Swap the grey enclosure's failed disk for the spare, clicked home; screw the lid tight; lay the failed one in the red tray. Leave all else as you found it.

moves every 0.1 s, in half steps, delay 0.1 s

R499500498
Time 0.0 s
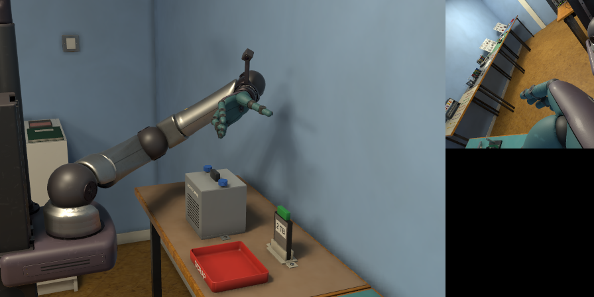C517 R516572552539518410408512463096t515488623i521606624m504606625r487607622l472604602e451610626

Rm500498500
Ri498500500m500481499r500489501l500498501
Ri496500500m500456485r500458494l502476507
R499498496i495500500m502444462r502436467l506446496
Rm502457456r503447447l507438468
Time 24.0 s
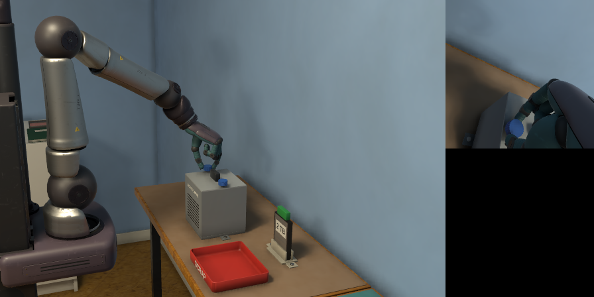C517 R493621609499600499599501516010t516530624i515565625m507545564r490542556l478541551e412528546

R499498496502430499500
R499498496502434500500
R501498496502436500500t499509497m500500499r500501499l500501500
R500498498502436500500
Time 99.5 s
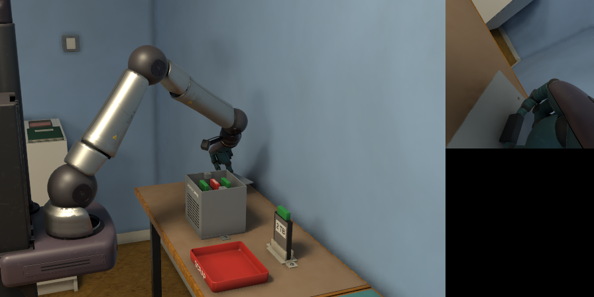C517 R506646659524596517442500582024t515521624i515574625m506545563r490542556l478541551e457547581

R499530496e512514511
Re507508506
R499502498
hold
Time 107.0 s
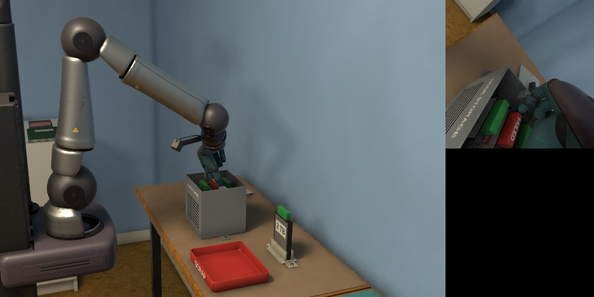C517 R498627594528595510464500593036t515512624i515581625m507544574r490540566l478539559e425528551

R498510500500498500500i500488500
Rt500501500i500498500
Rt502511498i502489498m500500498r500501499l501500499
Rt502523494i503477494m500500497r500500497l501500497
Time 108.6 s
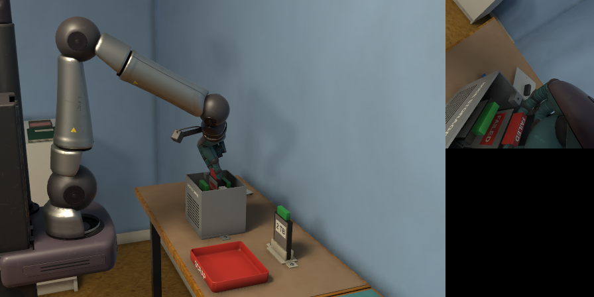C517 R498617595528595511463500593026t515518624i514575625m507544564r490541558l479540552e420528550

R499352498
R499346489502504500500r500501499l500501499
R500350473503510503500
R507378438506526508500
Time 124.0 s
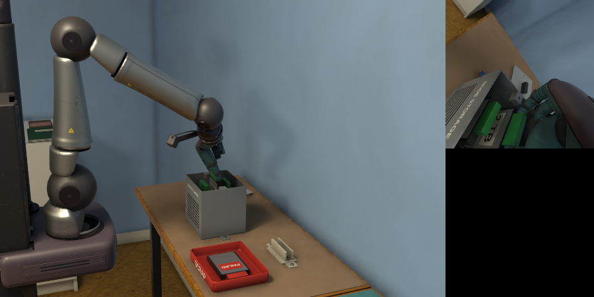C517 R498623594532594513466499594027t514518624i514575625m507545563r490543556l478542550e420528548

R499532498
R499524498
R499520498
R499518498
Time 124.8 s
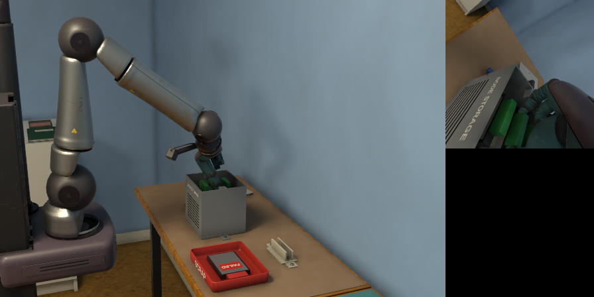C517 R498630594533593514466499594026t511519624i514575625m507545563r490543556l478542550e425528549

hold
hold
R500512498
R500502498
R500494498
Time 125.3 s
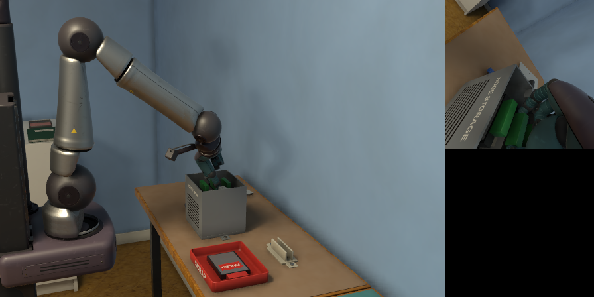C517 R498630594533593513466499594026t511519624i514575625m507545563r490543556l478542550e424528549

R500492498
R500492498
hold
hold
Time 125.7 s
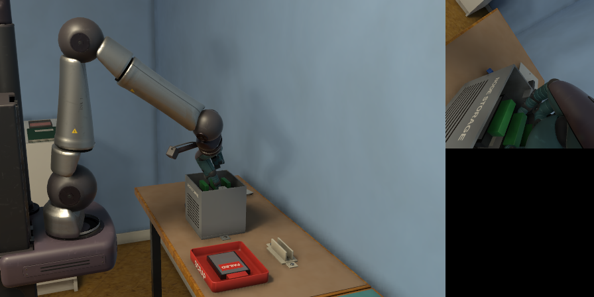C517 R498629594533594513466499594027t513518624i514575625m507545563r490543556l478542550e424529549

hold
R501498496500500500500t501513498i502486498
R501500496500498500500t499500500i499500500
Rt500498500i500502500
Rt500496500i500504500
Rt500493500i500505500m500499503r500499502l500499501
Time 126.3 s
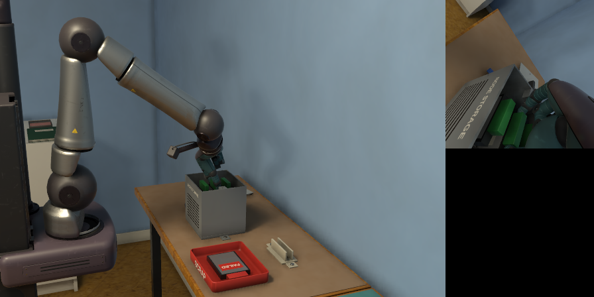C517 R498629594532594513465499594029t513517624i514578626m507545563r490543556l478542550e424528549

Rt501495500i501505500m500499506r500496504l501498505
Ri500502500r500499505l500499504
Rt501500500m500500506r500499503l501498504
Ri500499500m499500506r500501505l500499504
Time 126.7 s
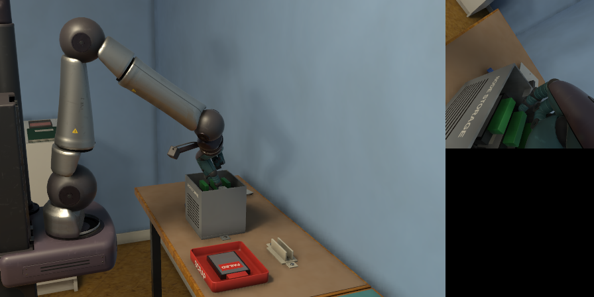C517 R498629594532594513465499594037t514512624i515583626m507544568r490541560l478540554e425528549

Rl501499504
R496500499l500500504
Ri500499500m500500501r500500502
hold
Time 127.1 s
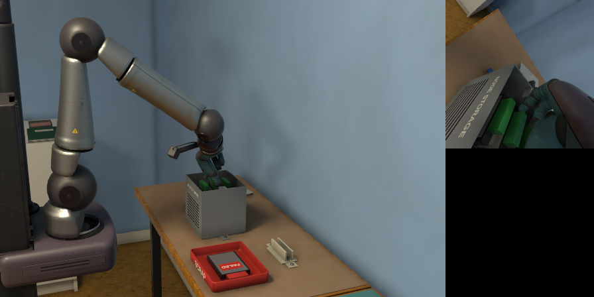C517 R498629594532594513465499594036t514512624i515582626m506544574r490541564l479539559e425528549

Rr500499501
Rr500499501
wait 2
R498464500500498500500
R499428504500496502500
R503402530498492501500
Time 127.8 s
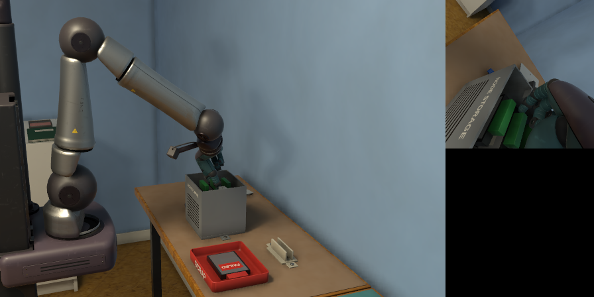C517 R498627594532594513464499593036t514512624i515581626m506544574r490540566l478539560e422528549

R507404564498490501500
R513432604498488501500
R518462636500488502500
R519486655500488502500
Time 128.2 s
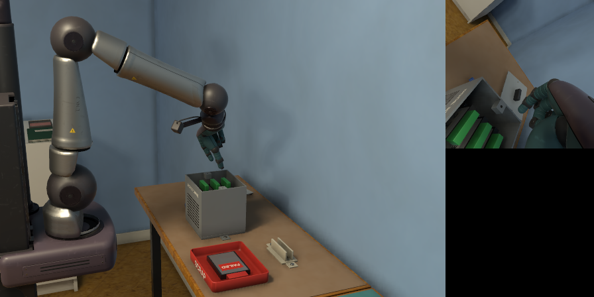C517 R499613603531594514460500592036t514512624i515581626m506544574r490540566l478539560e421528549

R519496663500488502500
R519498665500490502500e584522560
R519500665500490502500
R517504665500488500500
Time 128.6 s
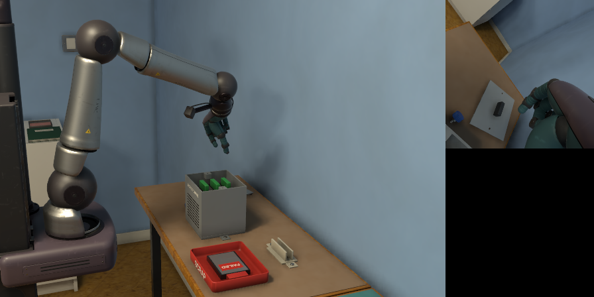C517 R503612632528595514453500588036t514512624i515581626m506544574r490540566l478539560e437532558

R517516657500488500500
R514558619502488500500
R508604574502488500500
R504638532502488500500
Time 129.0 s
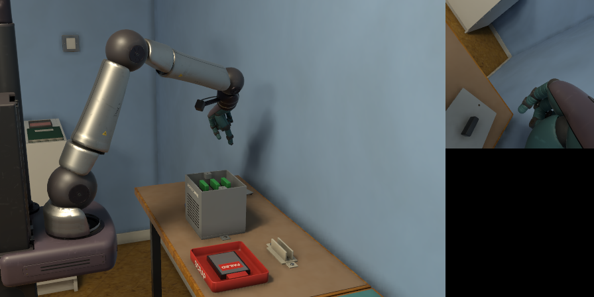C517 R505617656526595516447501585036t514512624i515581626m506544574r490540566l478539560e450539570

R502648509500490500500
R499628498500492500500e553542526
R497600495500494500500e540536520
R497558495e526522513
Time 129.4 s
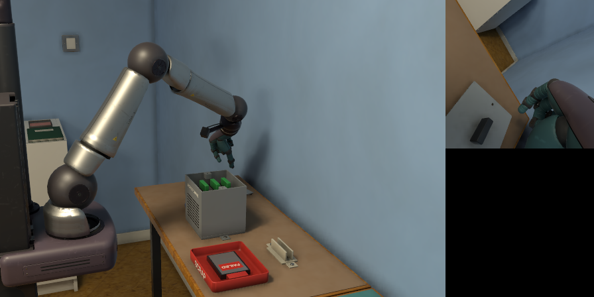C517 R506640659525595517442500582036t514512624i515581626m506544574r490540566l478539560e459546575

R499528498e515512508
hold
hold
hold
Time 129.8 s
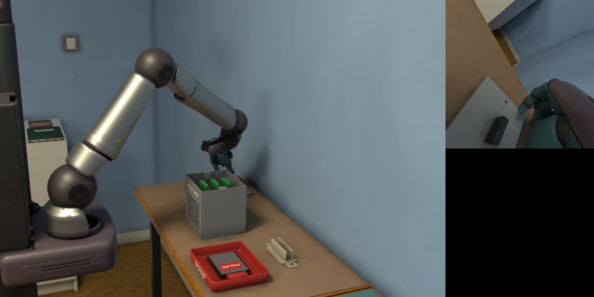C517 R506645659524595517442500581036t514512624i515581626m506544574r490540566l478539560e461547576

hold
hold
R499498496
R499496496
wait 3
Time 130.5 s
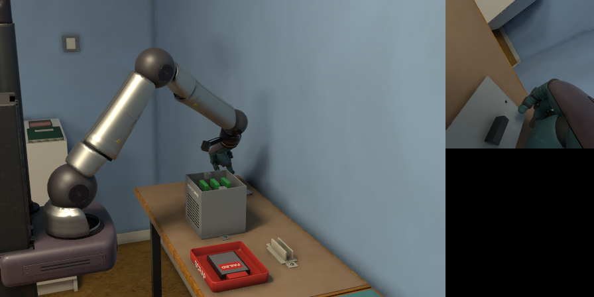C517 R506645659525595517442500581036t514512624i515581626m506544574r490540566l478539560e461547575

R500518498t501501500
R500536498t501506500i501494500m500500499r500500499l501500499
R500544498t500501500i500499500m500500501r499500500l501500500
R500536498r500500501
R499526498t500498500m500500501r500500501
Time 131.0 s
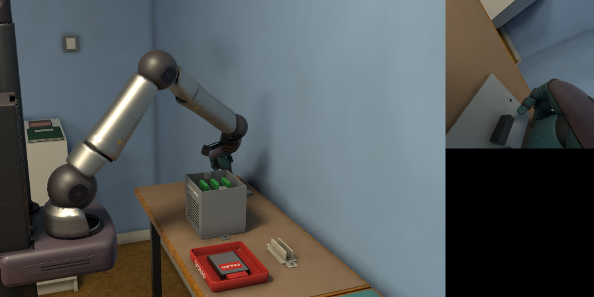C517 R506649659525595517441500581031t515515624i515578626m506544574r490540565l479539559e463549576

R499518498t500506500i500493500
Rt500512500i500488500
Rt500512500i500488500
Rt500501499i500497499
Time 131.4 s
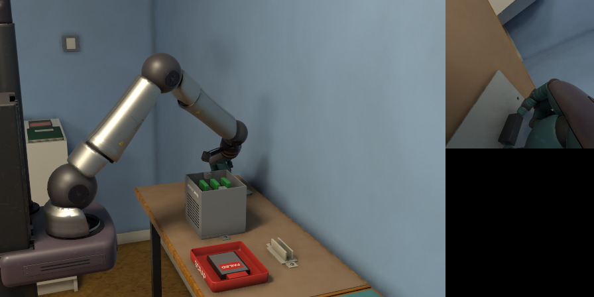C517 R506653659525595517441500581026t515518625i515575626m506543575r490540566l479539560e465551577

Rt501507498i502490497m500500498r500500498l500500498
Rt502515496i503483495m500500497r500500497l500500497
R499498496500498500500t502519496i503481495m500500497
R499498496t501521496i502481496m500500497r500500497l501500497
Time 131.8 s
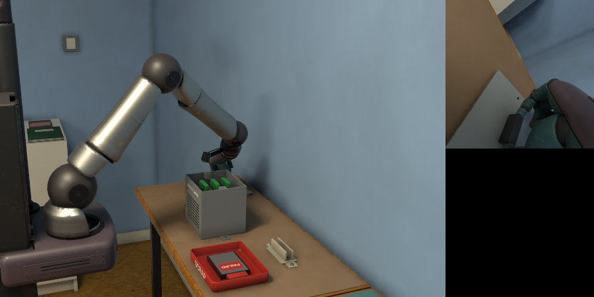C517 R506654659525595517442500581024t515519624i516573625m506543572r490540564l479539558e465551577

Rm500500497r500500497
Rm500500497l501501498
R498492500i502480495m500500497r500500497l500500498
R498482500500502500500
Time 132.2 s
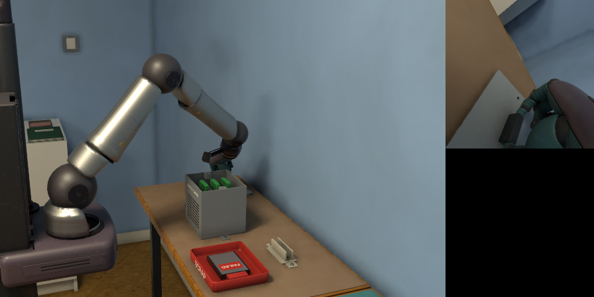C517 R506653659524595517441500581023t515520624i515573625m506544568r490540561l479540555e465551577

R498460500500504500500m500500497r500501497l500500498
R499430498500506500500
R499400498500506500500m500500497r500501498l500501498
R499376496500508500500
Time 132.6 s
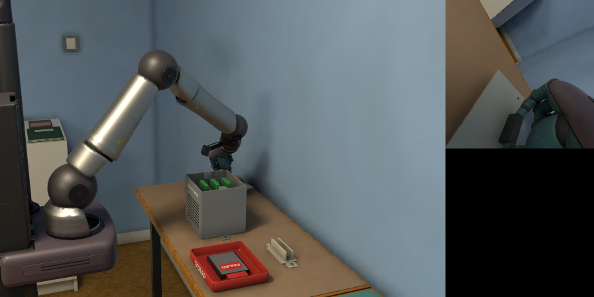C517 R506644659525595517443500582024t515520624i515573625m506544565r490541558l479540553e461547575

R497366489500510500500t502519495m500501498r499501498e439456479
R496364474500512500500e435454471
R492378449500512500500m500501499l500501499e432454458
R490398417502512500500e429452445
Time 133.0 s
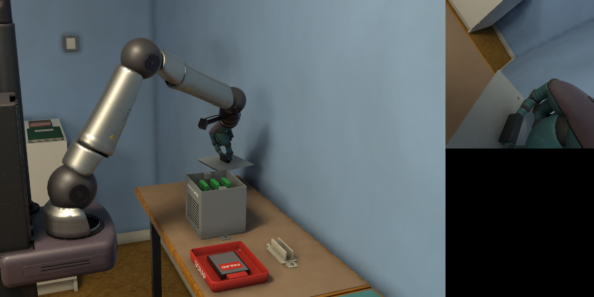C517 R506626657526595515447501585024t515520624i515573625m506544563r490541556l479540552e453541572

R486430389500512500500r500502499
R484458372500512500500
R482482364500512500500
R483492360500510502500
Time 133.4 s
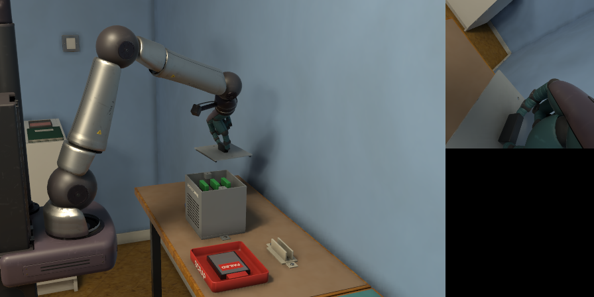C517 R504614640527595514453500588024t515520624i515573625m506545563r490543556l478541551e441533562

R482498357500510502500
R481498359500510500500
R481498359500510500500
R481498359500510500500
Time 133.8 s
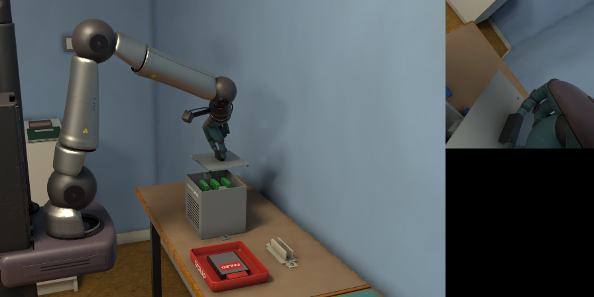C517 R501614614528595513459500591024t516520624i515573625m506545563r490543556l478541551e427529551

R484504374498508500500
R485514402498508500500
R491516436
R494512466
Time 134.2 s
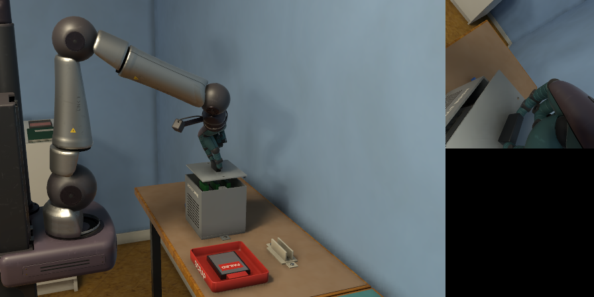C517 R499615597528595511463500593024t516520624i515573625m506545563r490543556l478541551e421528549

hold
hold
hold
hold
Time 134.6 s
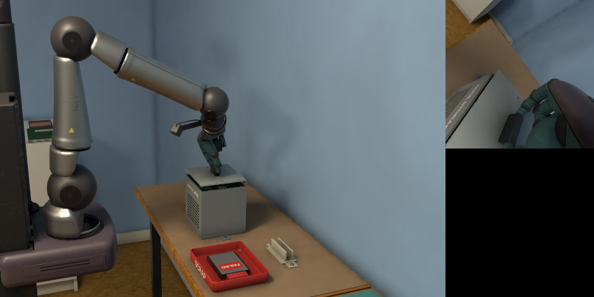C517 R498617595528595511464500593024t516520624i515573625m506545563r490543556l478541551e420528548

hold
hold
hold
R498500500
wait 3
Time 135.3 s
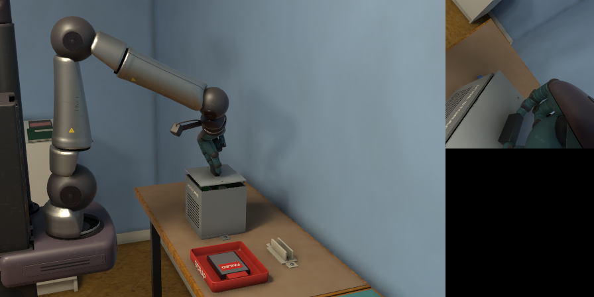C517 R498617595528595510464501593024t516520624i515573625m506545563r490543556l478541551e420528549

R500500498499500506500
R503502497497498512500
R503506497497498512500
R503510497498498508500
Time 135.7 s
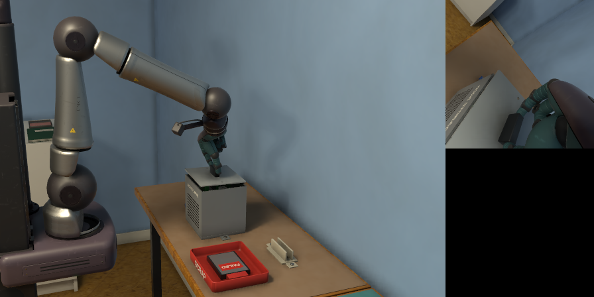C517 R498617595525596510463500593024t516520624i515573625m506545563r490543556l478541551e421528549

R499512498
R499510498
R500506500
R502502500
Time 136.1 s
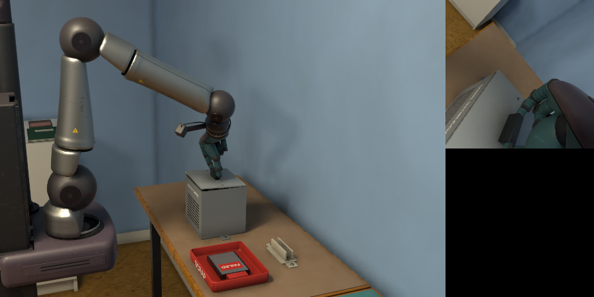C517 R499619595522597509463500593024t516520624i515573625m506545563r490543556l478541551e424528549

hold
R502498499500500498500
R499502498503500495500
R497506497505500489500
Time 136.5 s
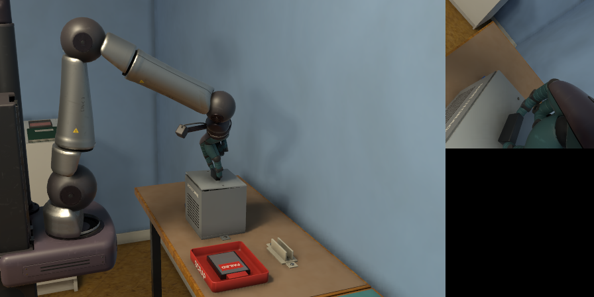C517 R499620595523597509463500593024t516520624i515573625m506545563r490543556l478541551e425528549

R495506497
R495502497
hold
R497500497
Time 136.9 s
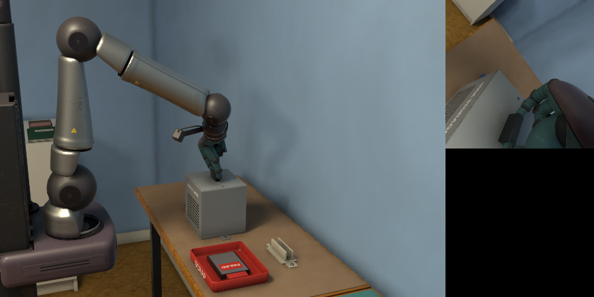C517 R499620595527596511463500593024t516520624i515573625m506545563r490543556l478541551e423528549

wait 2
Rt500510498i501490498
Rt501500500i500499500
Rt500498500i500502500
Rt500496500i500504500
Rt500496500i500504500
hold
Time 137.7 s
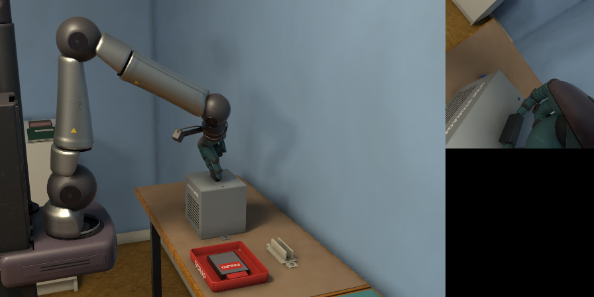C517 R498621594527596511463500593030t515516624i515577625m506545563r490543556l478541551e423528549

Rm500499504r500499502l501498502
Rm500500506r500498506l501498505
R498480500498508500500t500505500i500495500m500499511r500497510l501498508
R498448501496524501500
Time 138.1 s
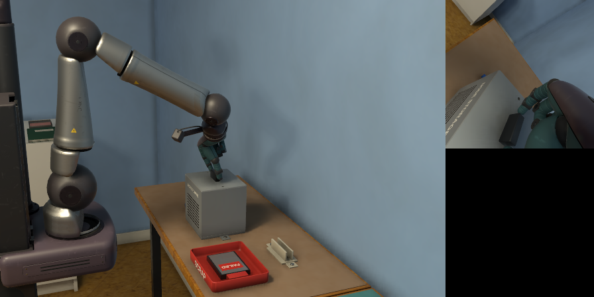C517 R498621594527596511463500593032t515515624i515579625m506544568r490541559l479539554e423528549

R497426522489544501500i500495500l500500504
R492426556485560500500t500500501i501499500m500500501
R488440588484568500500t500505500i501494499m500500499
R486460608484568496500t500502500i500498500m500501500
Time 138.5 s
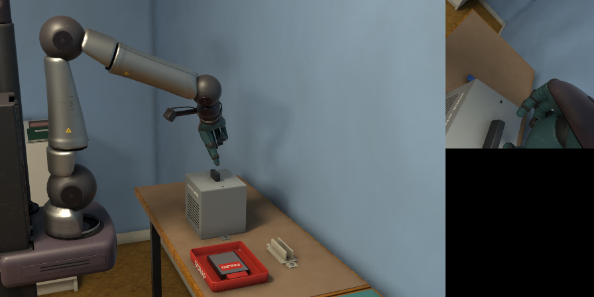C517 R498609601527596495491507599024t515519625i516573625m506543574r490540566l479539559e412528547

R485478616485562492500t500507499i500493499m500500499r500500499l500500499
R485492618488558491500t499500500i499501500m500500501r500501500l501500500
R485496618489554487500r500500501
R486498616491552487500r500500501l500500501
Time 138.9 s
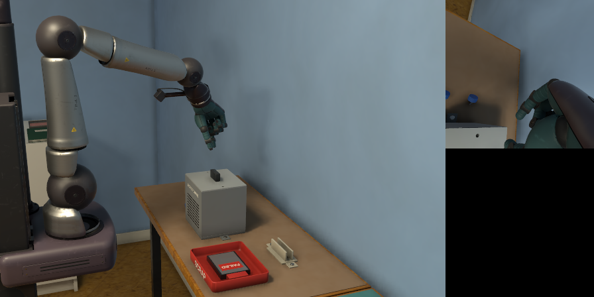C517 R496607617526594479521515596018t515523624i515570625m506543574r490540566l479539559e413528547

R485508610490554483500t500499500
R488542590486560480500e566512574
R493576570486564474500
R497610547483568467500
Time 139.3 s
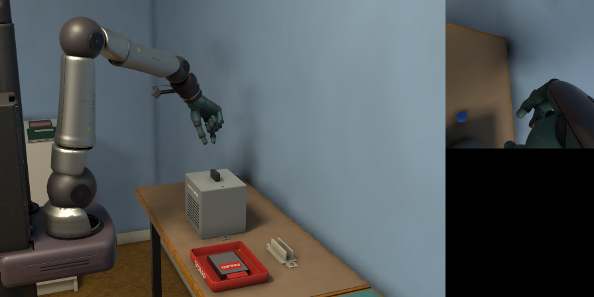C517 R493612635525589462555519581021t515522624i515572625m506543574r490540566l478539560e426529558

R500636527483570463500
R501652513482568458500
R501656504482564456500
R500636502483552459500
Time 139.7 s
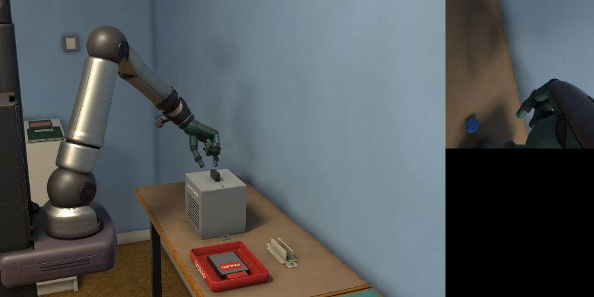C517 R493636638524578443585512552021t515522624i515572625m506543574r490540566l478539560e434538583

R500608500488540466500
R499570498492526475500
hold
hold
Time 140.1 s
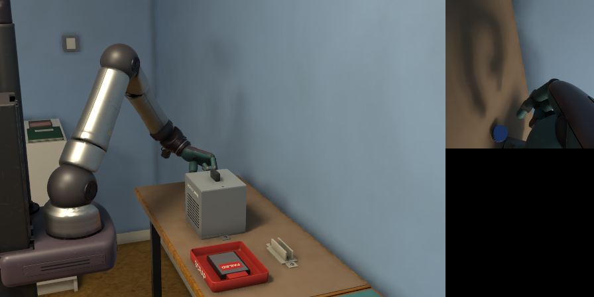C517 R493649638525571434593501536021t515522624i515572625m506543574r490540566l478539560e436547598

hold
hold
R503510488
R508520477
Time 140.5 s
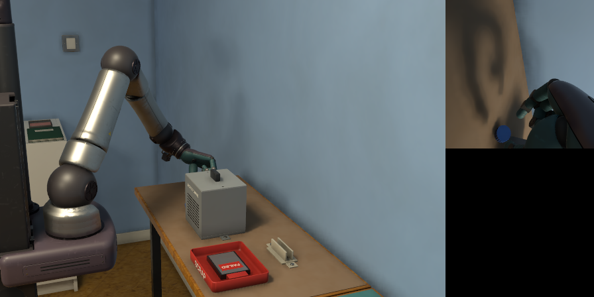C517 R493650638525571434594500535021t515522624i515572625m506543574r490540566l478539560e436549600

R509524473
R508522477
R505516481
R504514483
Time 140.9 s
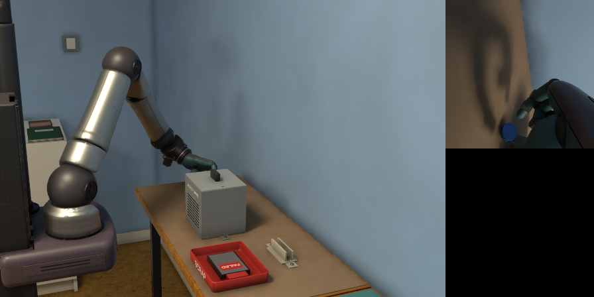C517 R494654634525570433594500535021t515522624i515572625m506543574r490540566l478539560e436550601

R504514483
R504514484t500505500i500496500
R503510488i500491500
hold
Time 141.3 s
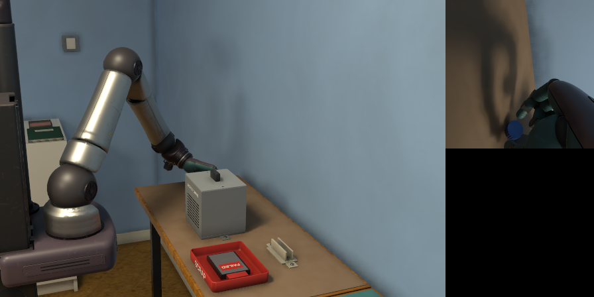C517 R495657632525570434594500535018t515524624i515570625m506543574r490540566l478539560e437550601

R499500496t500504500i500496500
Rt500504500i500497500
Rt500499500i501500500
Rt501503499i501495499m500500499r500500499l501500499
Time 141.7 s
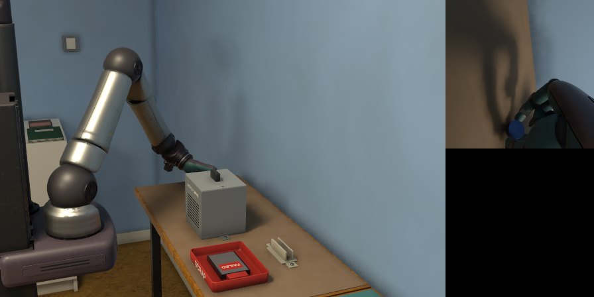C517 R495657632525571434594500535012t515527624i515565625m506543574r490540566l478539560e437550601

Rt501507498i501491497m500500497r500500497l501500497
Rt501511497i501489497
R499484498501496502500m500500497r500500497
R499458498500492506500m500500497r500500497l501501497
